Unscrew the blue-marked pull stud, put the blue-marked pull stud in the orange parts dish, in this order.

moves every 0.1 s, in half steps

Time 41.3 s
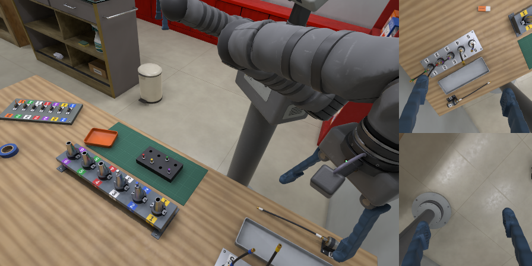C545 R462606536500600500465500594124e483560458 L556589288500600500465500594124e525549361

L500500500500500500460
L523490498489494480460
L557476497472484449460
L585450503456468418460
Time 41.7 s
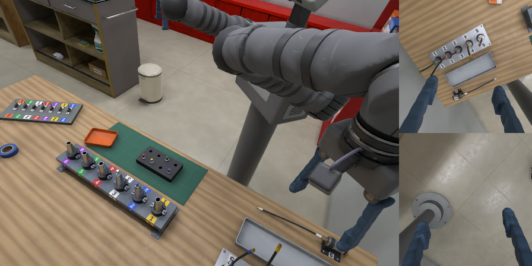C545 R462606536500600500465500594124e483561458 L561587287514599493462512591084e523553362

L598424518450454397460
L593400537450440393466
L578384557456428396500
L557378578458420406500
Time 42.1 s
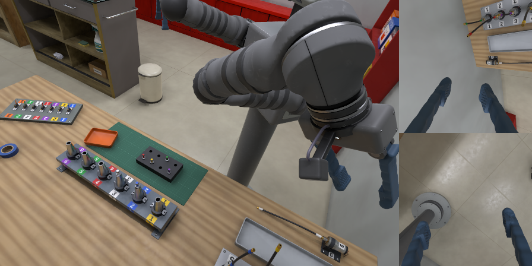C545 R462606536500600500465500594124e483561458 L575572293567572484455557569050e514577365

L538376595461416415500
L516380614461416425500e500570476
L500386628460418431500e503556478
L486398642460422435500e503552484
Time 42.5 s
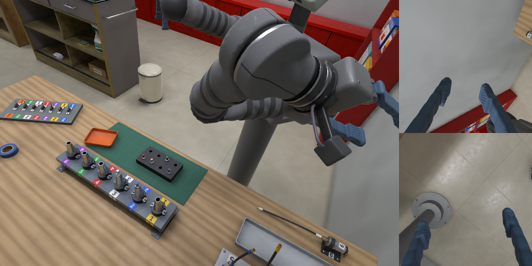C545 R462606536500600500465500594124e483561458 L578554311592538508461586534050e514590361

L474410652459426439500
L463424660460432443500
L453438667459438449500e504560499
L446456672461442455500e503560507
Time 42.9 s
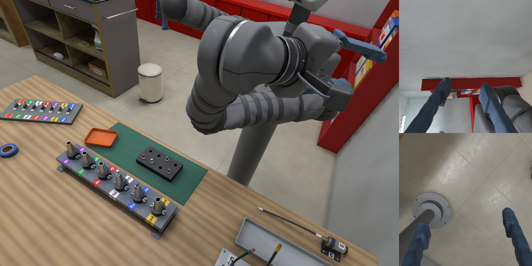C545 R462606536500600500465500594124e483560458 L572542335593515535483599503050e514599360

L440472675460448459500e504558513
L436490676461452465500e506560513
L432506675462456474500e514566490
L428526671460460484500
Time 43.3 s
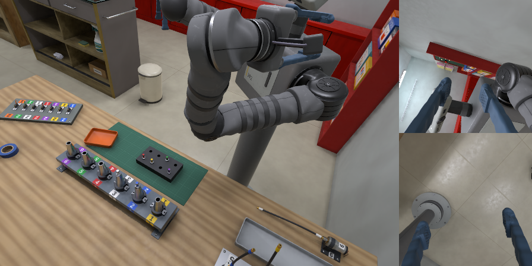C545 R462606536500600500465500594124e483561458 L563540363584508554503598480050e515608363

L425542664459464491500
L423560656459466502500
L422572650458470510500e521522447
L422586637458474522500e532498402
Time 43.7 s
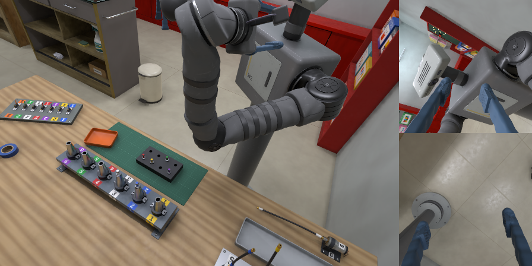C545 R462606536500600500465500594124e483561458 L551548387574522563508591460050e518615359

L418598625457478530500e540468373
L416610608455484539500e543434367
L413618591452492545500e542398375
L411624573451500551500e541366395
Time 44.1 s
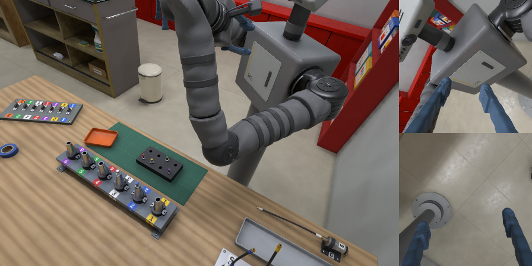C545 R462606536500600500465500594124e483560458 L538565405563550559494579439050e523608340

L410628555450510557500e534350424
L410630534452522559500e530338452
L406630516450534559500e523338483
L406626493451546555500e521334509
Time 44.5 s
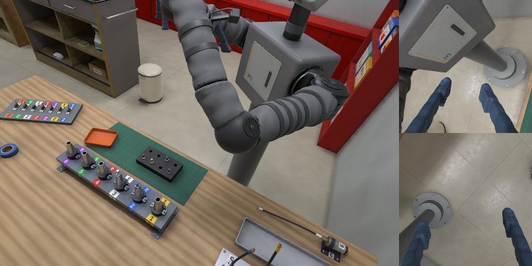C545 R462606536500600500465500594124e483561458 L524585412550580534464555424050e528584331

L405622473450556549500e515346533
L404616454449568539500
L403612436451576529500
L404604418455584517500
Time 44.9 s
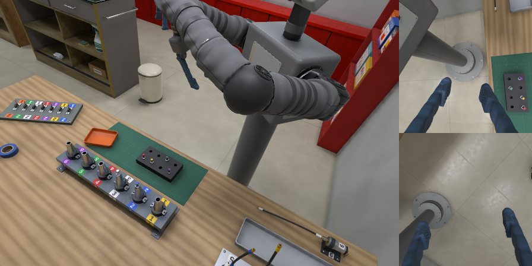C545 R462606536500600500465500594124e483561458 L510604406538592495429526434050e529562338

L404596402459590504500
L404586388465594490500
L404578376471594479500
L404570363481592469500
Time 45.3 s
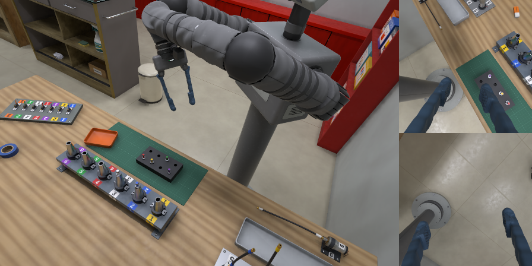C545 R462606536500600500465500594124e483561458 L495618389532586461407522472050e528550350

L406564353490590462500e489496531
L408560350503588458500e491514505
L413556347513588456500e494530475
L417556349529584460500e505540442
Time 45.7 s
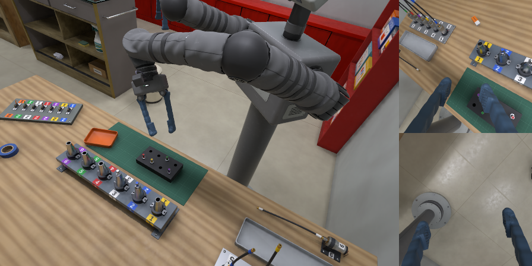C545 R462606536500600500465500594124e483561458 L481628366530580448412544517050e526551353

L420556352542582466500
L427558361560580481500
L433562372574578495500
L444564396585570515500
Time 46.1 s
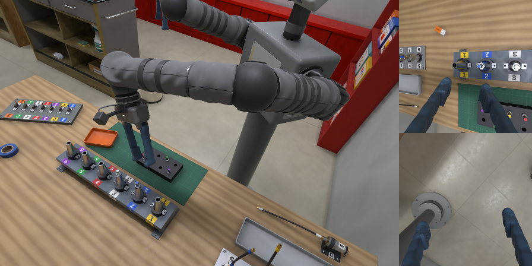C545 R462606536500600500465500594124e483560458 L470638345521592466434539564050e530559338

L454564420586560532500
L468548448572544534500
L483526469544526527500
L490508486522512516500
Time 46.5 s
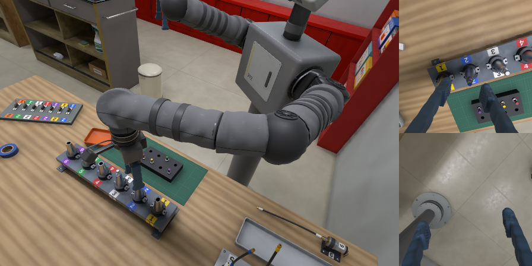C545 R462606536500600500465500594124e483560458 L465645337502600498448503586050e543571317

hold
hold
L500500500
L500500500500500500475
L501508504
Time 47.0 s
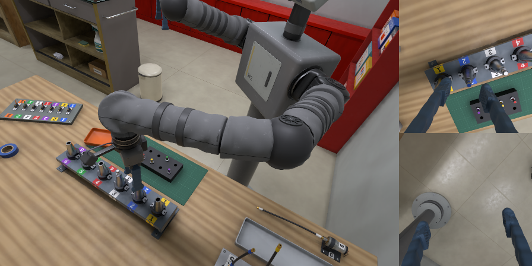C545 R462606536500600500465500594124e483560458 L465645336500600500449500586050e545573314

L504518513500498500500
L505532519
L505540519500496500500
L504550515
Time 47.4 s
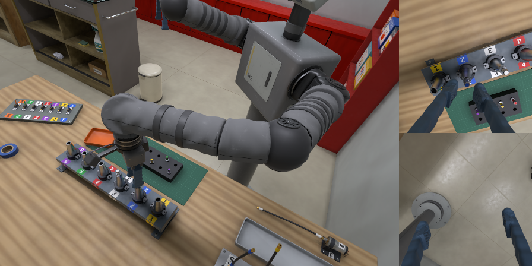C545 R462606536500600500465500594124e483561458 L465649338500600500448500586025e545574314

L501558508
L499558504
L500552500
L500538500
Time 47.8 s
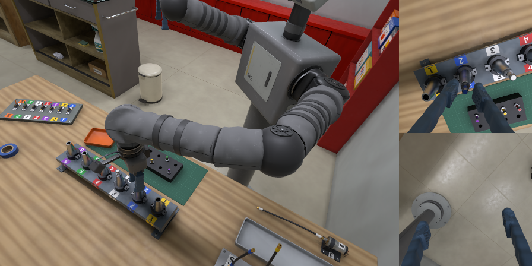C545 R462606536500600500465500594124e483561458 L465658339500600500448500585025e544579314

hold
hold
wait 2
L500500500500500500475
hold
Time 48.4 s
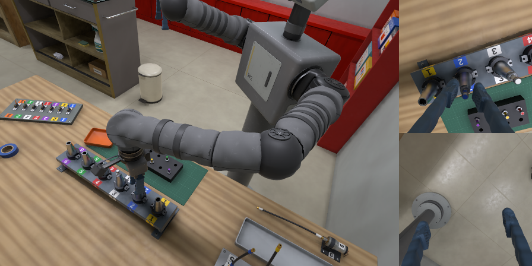C545 R462606536500600500465500594124e483560458 L466661340500600500448500585025e544581314

hold
hold
hold
hold
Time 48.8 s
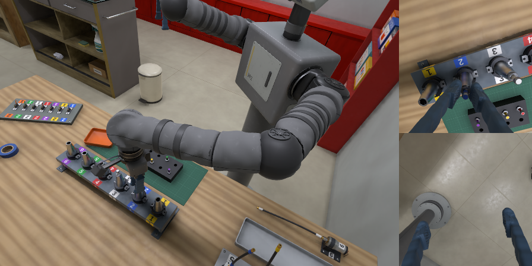C545 R462606536500600500465500594124e483560458 L466661339500600500448500585015e544581314

L500500500500496500500
L500500500500482500500
L500500500500462500500
L500500500500434500500
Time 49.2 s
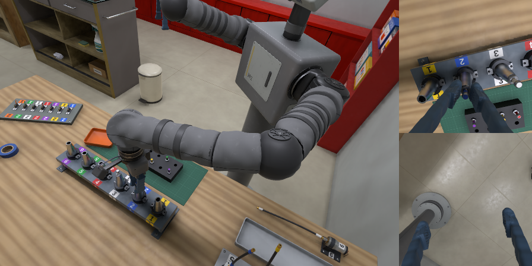C545 R462606536500600500465500594124e483560458 L466661339500600500438500579015e544581314

L500500500500408500500
L500500500500380500500
L500500500500360502500
L500500500500346502500
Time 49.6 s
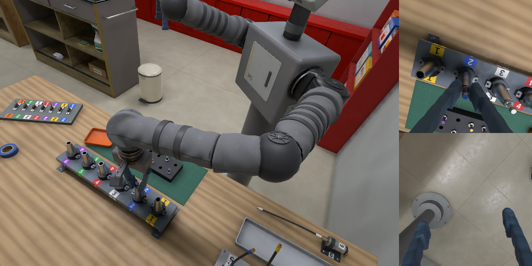C545 R462606536500600500465500594124e483560458 L466661339500600500403500526015e544582314

L500500500500340502500
L500500500502338502500
L500500500502336502500
L500500500502336502500
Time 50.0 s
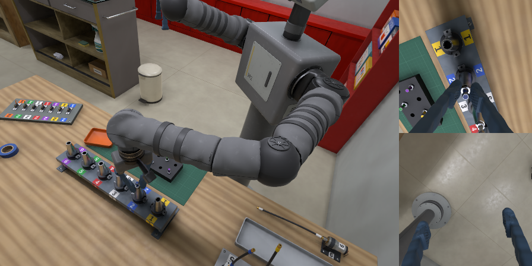C545 R462606536500600500465500594124e483560458 L466660339500600500419500442015e544585313

L500500500500336500500
L500500500500336500500
L500500500500336500500
L500500500500336500500
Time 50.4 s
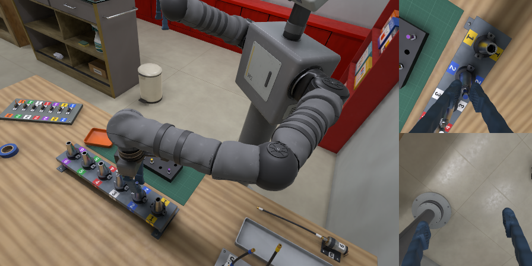C545 R462606536500600500465500594124e483560458 L465660339500600500494500400015e544588313

L500500500500336500500
L500500500500336500500
L500500500500336502500
L500500500500336502500
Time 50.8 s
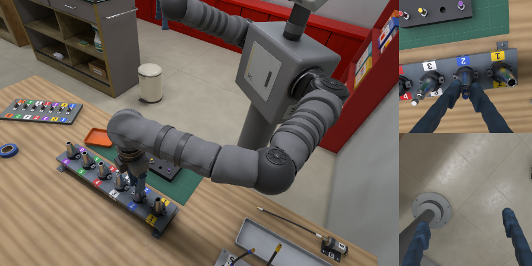C545 R462606536500600500465500594124e483560458 L466660339500600500574500433015e544592312

L500500500500336500500
L500500500502336500500
L500500500502336500500
L500500500500336502500
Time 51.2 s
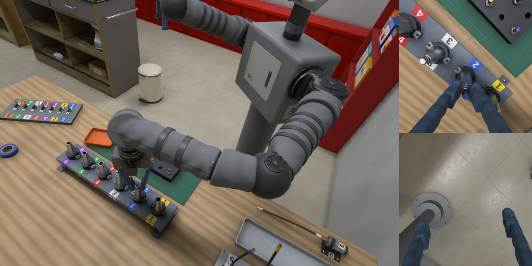C545 R462606536500600500465500594124e483560458 L466660339500600500599500516015e545596312

L500500500500336500500
L500500500500338500500
L500500500500338502500
L500500500500336502500
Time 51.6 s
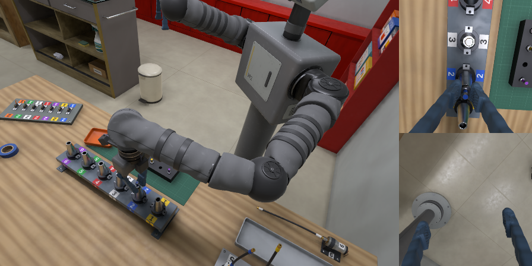C545 R462606536500600500465500594124e483560458 L466660339500600500550500586015e544601313

L500500500500348502500e499542508
L500500500502390500500e499532506
L500500500502438500500
hold
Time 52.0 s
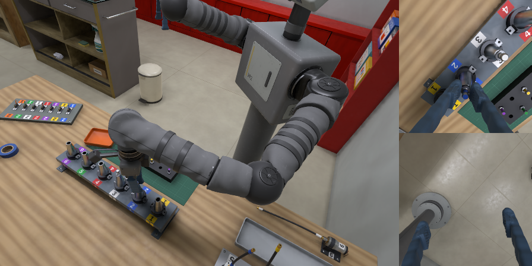C545 R462606536500600500465500594124e483560458 L466660339500600500495500600015e544606314

hold
L500502500500498500500
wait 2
L500502500500500500510
L500502500500500500509
hold
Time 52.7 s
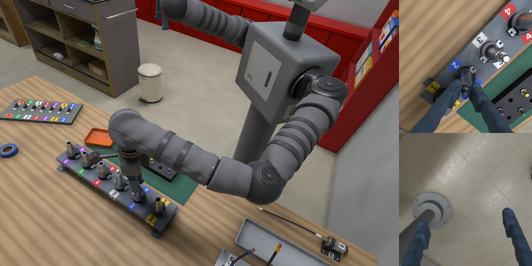C545 R462606536500600500465500594124e483560458 L466660339500600500493500600015e544606314

hold
hold
hold
L500498500500512500500
L500496500500554500500
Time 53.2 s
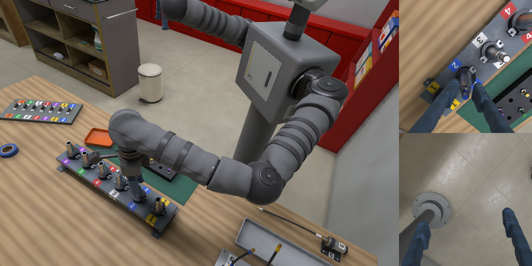C545 R462606536500600500465500594124e483560458 L466660339500600500494500600024e544606314

L500492500500602500500
L500490500500640500500
L500490500500656500500
L500490500500662500500
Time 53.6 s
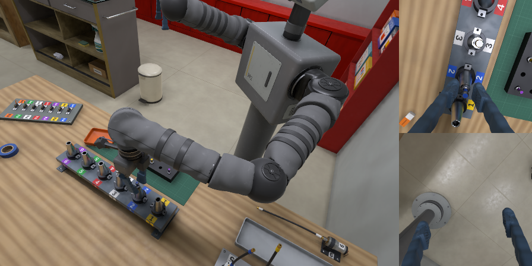C545 R462606536500600500465500594124e483560458 L466659339500600500554500584024e544602313

L500490500500664500500
L500490500500664500500
L500490500500664500500
L500490500500664500500
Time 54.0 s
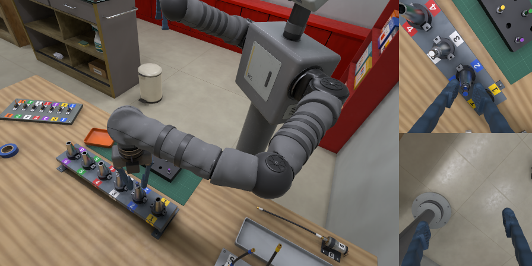C545 R462606536500600500465500594124e483561458 L466658339500600500599500511024e545595312

L500490500500664500500
L500492500500664500500
L500496500500664500500
L500500500498664500500
